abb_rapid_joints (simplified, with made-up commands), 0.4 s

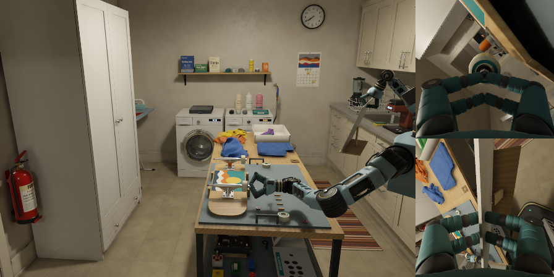R joints 118 67 -70 79 -85 111 -1, 483 -418 411, 42 13 -90, -86 -27 -44, 0, tips 19 -7 107, 19 5 107, -19 6 107, -19 -7 108. L joints 32 58 -51 97 -31 -77 54, 595 477 120, 70 71 0, -51 50 -70, 3, tips 19 9 109, 19 -10 109, -19 -5 107, -19 5 107. Torso joints 688. Base. Camera -369 1493 738, 75 -60 -26, -63 -78 -1
T_ROB_R: MoveAbsJ [117.8,66.8,-69.9,79.5,-85.5,110.8,-0.6], v10, fine, tool0;
T_ROB_R: g_MoveTo 0.0;
T_ROB_R: Set_thumb [18.6,-7.3,107.0];
T_ROB_R: Set_index [18.6,5.5,107.4];
T_ROB_R: Set_middle [-18.6,5.7,107.4];
T_ROB_R: Set_ring [-18.6,-6.9,107.8];
T_ROB_L: MoveAbsJ [31.7,57.5,-50.7,97.0,-31.3,-76.9,54.2], v10, fine, tool0;
T_ROB_L: g_MoveTo 3.0;
T_ROB_L: Set_thumb [18.6,9.0,109.0];
T_ROB_L: Set_index [18.6,-10.2,109.1];
T_ROB_L: Set_middle [-18.6,-5.4,106.9];
T_ROB_L: Set_ring [-18.6,5.4,107.3];
Set_torso [688.4];
Set_base [0.0,0.0,0.0];

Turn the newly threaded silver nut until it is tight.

T_ROB_R: MoveAbsJ [117.9,66.7,-69.9,79.4,-85.5,110.8,-0.6], v10, fine, tool0;
T_ROB_R: Set_thumb [18.6,2.7,97.1];
T_ROB_R: Set_index [18.6,-7.5,96.6];
T_ROB_R: Set_middle [-18.6,-7.3,97.4];
T_ROB_R: Set_ring [-18.6,9.1,90.3];
T_ROB_L: MoveAbsJ [42.1,56.9,-62.0,94.5,-27.4,-79.6,-4.5], v150, fine, tool0;
T_ROB_L: g_MoveTo 0.0;
T_ROB_L: Set_thumb [18.6,1.4,103.9];
T_ROB_L: Set_index [18.6,1.2,100.7];
T_ROB_L: Set_middle [-18.6,1.5,101.1];
T_ROB_L: Set_ring [-18.6,-2.2,101.4];
